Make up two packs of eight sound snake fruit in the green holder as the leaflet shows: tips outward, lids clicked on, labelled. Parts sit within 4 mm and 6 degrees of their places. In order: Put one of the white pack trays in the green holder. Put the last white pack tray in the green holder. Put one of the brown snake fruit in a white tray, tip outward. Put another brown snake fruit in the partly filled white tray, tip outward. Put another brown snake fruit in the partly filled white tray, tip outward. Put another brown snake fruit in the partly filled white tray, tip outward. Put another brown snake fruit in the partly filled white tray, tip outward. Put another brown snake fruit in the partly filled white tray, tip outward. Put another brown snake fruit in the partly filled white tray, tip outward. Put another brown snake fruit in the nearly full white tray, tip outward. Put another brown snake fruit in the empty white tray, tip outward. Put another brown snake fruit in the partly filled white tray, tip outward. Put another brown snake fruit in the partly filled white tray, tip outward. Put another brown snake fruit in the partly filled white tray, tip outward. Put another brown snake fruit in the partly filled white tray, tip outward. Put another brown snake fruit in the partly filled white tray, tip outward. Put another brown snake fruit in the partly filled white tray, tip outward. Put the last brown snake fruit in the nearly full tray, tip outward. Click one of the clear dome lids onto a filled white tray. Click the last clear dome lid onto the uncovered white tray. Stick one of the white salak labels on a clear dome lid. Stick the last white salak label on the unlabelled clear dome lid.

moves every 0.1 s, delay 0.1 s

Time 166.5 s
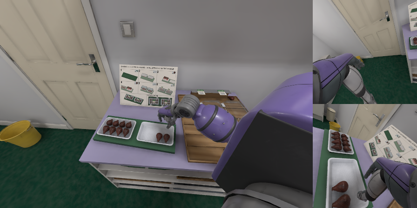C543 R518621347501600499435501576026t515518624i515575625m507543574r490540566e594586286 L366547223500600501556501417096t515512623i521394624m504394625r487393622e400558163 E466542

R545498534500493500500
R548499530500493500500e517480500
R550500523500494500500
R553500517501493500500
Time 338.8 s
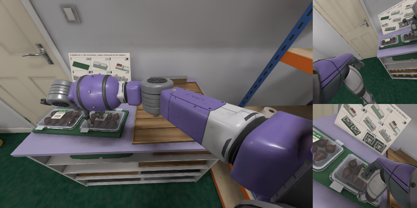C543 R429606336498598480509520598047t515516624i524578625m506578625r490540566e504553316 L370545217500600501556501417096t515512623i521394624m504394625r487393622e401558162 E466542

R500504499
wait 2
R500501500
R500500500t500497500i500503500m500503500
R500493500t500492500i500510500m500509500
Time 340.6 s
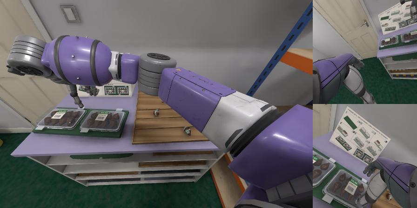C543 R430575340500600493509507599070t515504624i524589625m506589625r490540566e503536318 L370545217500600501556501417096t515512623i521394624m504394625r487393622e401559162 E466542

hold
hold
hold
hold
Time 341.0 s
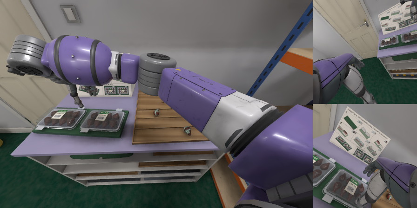C543 R430575340500600493509507599070t515504624i524589625m506589625r490540566e503536318 L370545217500600501556501417096t515512623i521394624m504394625r487393622e401559162 E466542

hold
hold
hold
hold
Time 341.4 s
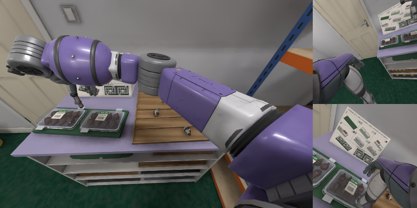C543 R430575340500600493509507599070t515504624i524589625m506589625r490540566e503536318 L370545217500600501556501417096t515512623i521394624m504394625r487393622e401559162 E466542

done
